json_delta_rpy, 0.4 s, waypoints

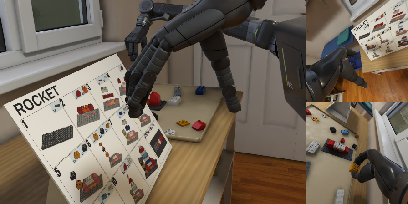R 592 -496 156, 0 0 -100, 46 89 0, 25, tips 15 27 124, 24 67 125, 7 67 126, -10 40 59, -21 40 53. L 399 422 279, 0 0 -100, -100 0 0, 96, tips 15 12 123, 21 -106 124, 4 -106 125, -13 -107 122, -28 -104 102. Base. Camera 400 788 406, 10 -94 -32, -99 -10 -3

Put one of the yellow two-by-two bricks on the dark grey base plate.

{"right": {"position": {"x": 28.3, "y": 78.6, "z": 29.9}, "rotation": {"roll": -0.1, "pitch": 0.1, "yaw": 7.0}, "grip": 0.11, "thumb": {"thumb_x": 2.8, "thumb_y": 31.5, "thumb_z": -12.6}, "index": {"index_x": -2.2, "index_y": -16.6, "index_z": -5.1}, "middle": {"middle_x": -1.8, "middle_y": -17.4, "middle_z": -7.2}, "ring": {"ring_x": -0.1, "ring_y": 0.6, "ring_z": -1.1}, "little": {"little_x": 0.4, "little_y": -0.1, "little_z": 0.0}}, "left": {"position": {"x": -0.3, "y": 0.9, "z": -0.2}, "rotation": {"roll": 0.1, "pitch": 0.1, "yaw": 0.0}}, "base": {"forward": 0.1, "left": 0.1, "turn_left": 0.0}}
